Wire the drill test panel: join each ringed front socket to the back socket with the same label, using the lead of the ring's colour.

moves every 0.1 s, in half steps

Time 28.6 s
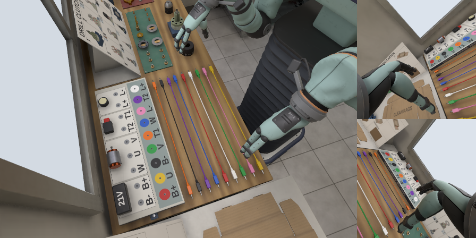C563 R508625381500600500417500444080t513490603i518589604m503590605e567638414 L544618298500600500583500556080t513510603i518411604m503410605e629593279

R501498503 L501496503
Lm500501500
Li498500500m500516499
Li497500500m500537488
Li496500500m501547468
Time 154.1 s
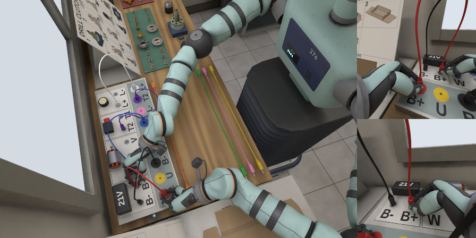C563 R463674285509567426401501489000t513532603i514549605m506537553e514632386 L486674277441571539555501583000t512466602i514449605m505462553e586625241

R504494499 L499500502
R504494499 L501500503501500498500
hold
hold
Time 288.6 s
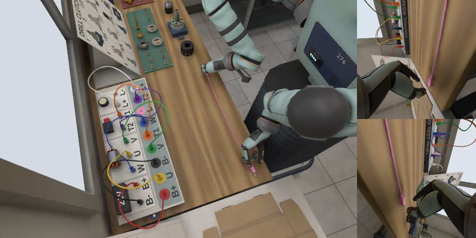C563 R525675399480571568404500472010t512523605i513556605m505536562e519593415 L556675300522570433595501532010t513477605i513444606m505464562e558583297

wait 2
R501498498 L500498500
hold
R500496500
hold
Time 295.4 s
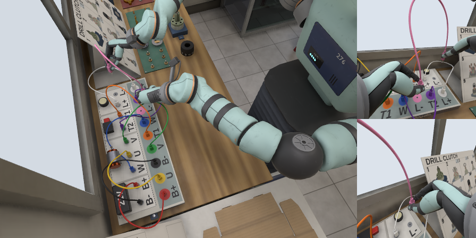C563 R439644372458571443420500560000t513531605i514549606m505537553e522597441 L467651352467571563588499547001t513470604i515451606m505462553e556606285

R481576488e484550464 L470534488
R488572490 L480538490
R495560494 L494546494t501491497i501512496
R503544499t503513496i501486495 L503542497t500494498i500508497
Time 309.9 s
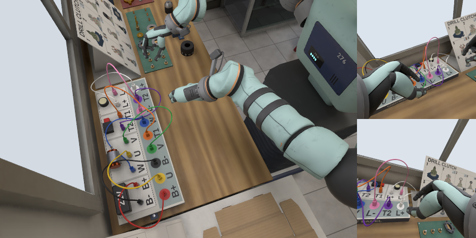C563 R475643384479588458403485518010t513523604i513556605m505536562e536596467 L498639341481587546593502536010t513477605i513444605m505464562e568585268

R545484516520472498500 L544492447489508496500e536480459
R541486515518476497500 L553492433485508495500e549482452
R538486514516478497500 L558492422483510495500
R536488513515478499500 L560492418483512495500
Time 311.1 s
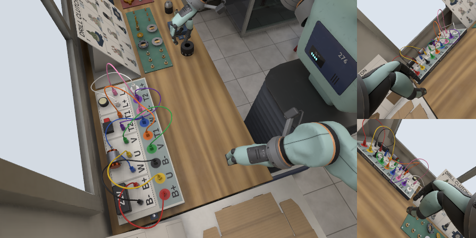C563 R500637395498599489408493460010t513523604i513556605m505536562e552588478 L535636290495599513599503512010t513477605i513444605m505464562e616580238

R533488515515480499500 L556492421483510495500
R531490514515482499500 L552492428483510495500
R524492510511486499500 L538494445487508496500
R515494505507490498500 L525496466492504498500
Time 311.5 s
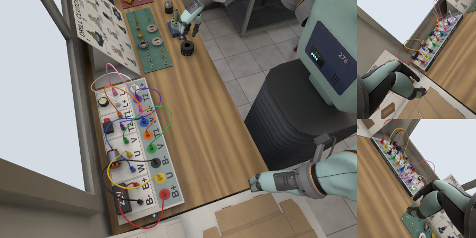C563 R506635398499600499415498448010t513523604i513556605m505536562e555586480 L546635274499600502600501505010t513477605i513444605m505464562e633583236

R508496502 L511496485
L503498497
hold
hold
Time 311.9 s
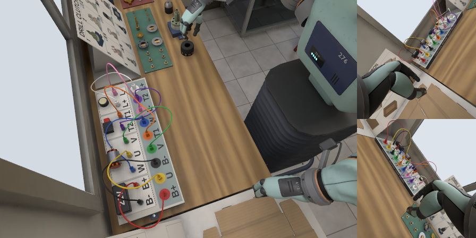C563 R507635399500600500416500446010t513523604i513556605m505536562e556586480 L547635272499600500600501505010t513477605i513444605m505464562e636584236

hold
hold
hold
L499496502
hold
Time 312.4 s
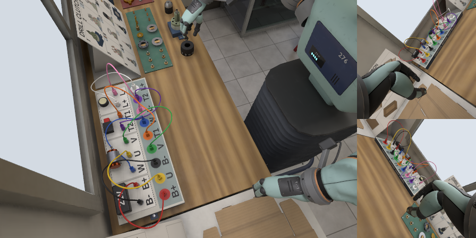C563 R507635398500600500416500446010t513523604i513556605m505536562e556586480 L547635272500600500600500505010t513477605i513444605m505464562e635583236

hold
hold
L494498511502500501500
L484500524506500500500
L469502545512498502500
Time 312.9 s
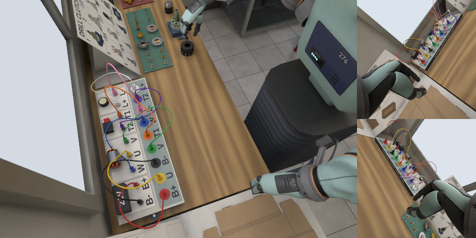C563 R507635398500600500416500446010t513523604i513556605m505536562e556586480 L545635275500600502600500505010t513477605i513444605m505464562e632583236

L454504565516496503500e428480509
L447504575520496502500e416482513
R501498503 L446504579522496503500e415490517
L447506580522498505500
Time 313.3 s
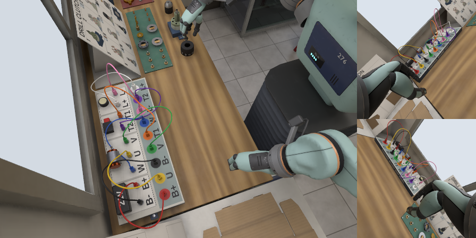C563 R507635399500600500416500446010t513523604i513556605m505536562e556587480 L533637291498599517600500508010t513477605i513444605m505464562e615579239

L446504579522498505500
L446504579522496503500
L445506581522496503500
L443504581522496505500
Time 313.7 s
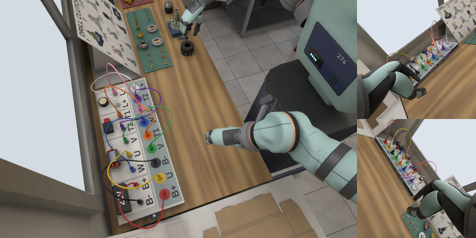C563 R507635399500600500416500446010t513523604i513556605m505536562e556587480 L521638309496595532599501510010t513477605i513444605m505464562e596580245

L444506579522496505500
L444506579522496505500
L444506579523496505500e432524543
Re497496497 L439508573523496505500
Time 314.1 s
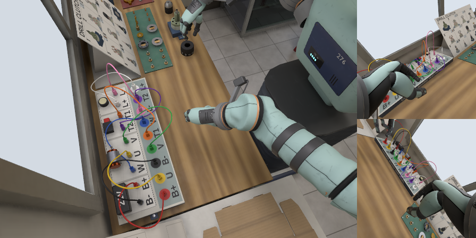C563 R507635399500600500416500446010t513523604i513556605m505536562e556587480 L507640328493588547599501513010t513477605i513444605m505464562e580584254

L435514565522496505500
L431518554522496505500
L426526542520496504500
L421528532520496504500
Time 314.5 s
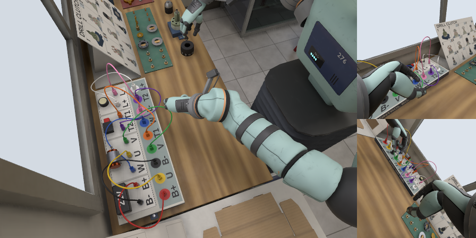C563 R507635399500600500416500446010t513523604i513556605m505536562e556586480 L492645341490580560599500516010t513477605i513444605m505464562e568593265

L420532527518496504500
L424536520515496505500
L431538514513496504500
L440542504510498503500
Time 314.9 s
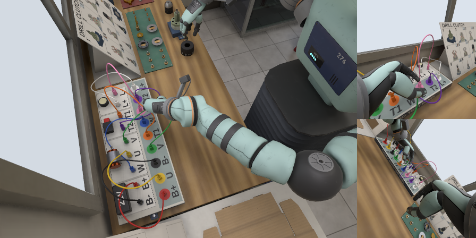C563 R507635399500600500416500446010t513523604i513556605m505536562e556586480 L474653347488572568598499517010t513477605i513444605m505464562e560605276

L450548493
L457550491
L464548493
L477538499
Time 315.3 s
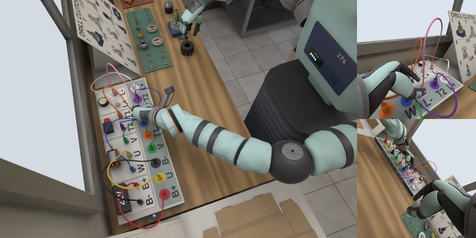C563 R507635399500600500416500446010t513523604i513556605m505536562e556586480 L464664347488571570598500517010t513477605i513444605m505464562e556618285

L487528507
L493522510
L496518511
L499512508
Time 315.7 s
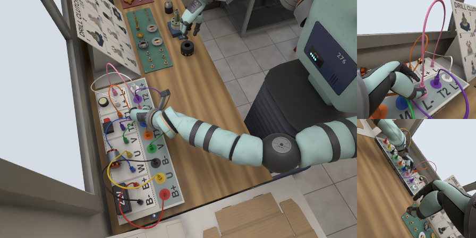C563 R507635399500600500416500446010t513523604i513556605m505536562e556586480 L461670349488571570598500518010t513477605i513444605m505464562e556624292

L501506504
hold
hold
hold
hold
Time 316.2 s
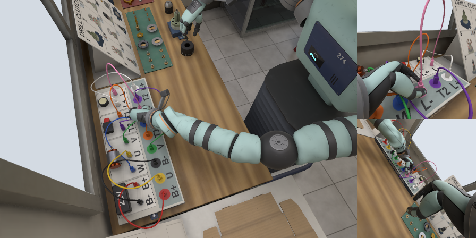C563 R507635399500600500416500446010t513523604i513556605m505536562e556586480 L461672350487571569598500518010t513477605i513444605m505464562e556625294

hold
hold
hold
L507494498
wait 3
Lt500495500i500504500
